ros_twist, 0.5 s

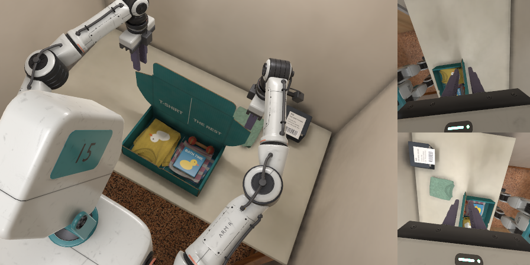R 618 -217 314, 0 0 -100, -100 0 0, 31. L 620 219 314, 0 0 -100, 100 -1 0, 29. Base. Camera 39 -230 1179, 46 14 -88, 48 -87 11

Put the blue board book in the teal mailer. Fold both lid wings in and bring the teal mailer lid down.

right_twist: {linear: {x: -0.010, y: 0.009, z: -0.035}, angular: {x: 0.00, y: 0.00, z: 0.00}}
right_gripper: {position: 0.025}
left_twist: {linear: {x: -0.010, y: -0.004, z: -0.033}, angular: {x: 0.00, y: 0.00, z: 0.00}}
left_gripper: {position: 0.023}
cmd_vel: {linear: {x: 0.000, y: 0.000}, angular: {z: 0.000}}
